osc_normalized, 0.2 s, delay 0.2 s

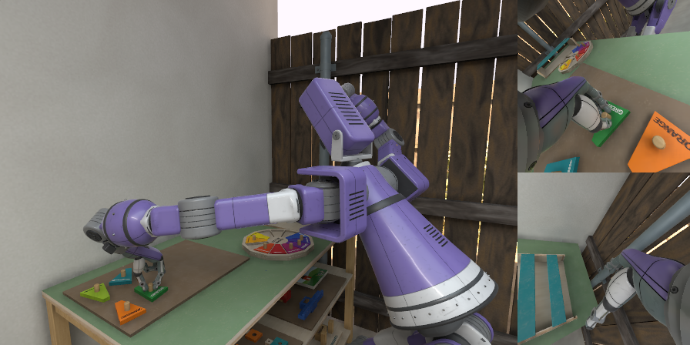R 474 -409 436, 0 0 -100, 87 -50 0, 96, tips 15 -12 123, 21 106 124, 4 106 125, -13 107 122. L 444 518 37, 0 0 -100, 14 99 0, 8, tips 15 -33 125, 24 -57 125, 6 -55 126, -10 -40 65. Base. Camera -342 800 469, 74 -66 -14, -67 -74 -2

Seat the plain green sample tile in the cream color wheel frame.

[0.000, 0.000, 0.000, 0.000, 0.000, 0.000, -1.00, 0.000, 0.000, 0.000, 0.000, 0.000, 0.000, 0.000, 0.000, 0.000, 0.000, 0.000, 0.000, 0.000, -0.006, 0.067, 0.000, 0.000, 0.000, 1.00, 0.000, 0.000, 0.000, 0.001, 0.009, -0.002, 0.000, 0.000, 0.000, 0.000, -0.007, -0.007, 0.000, 0.000, 0.000]
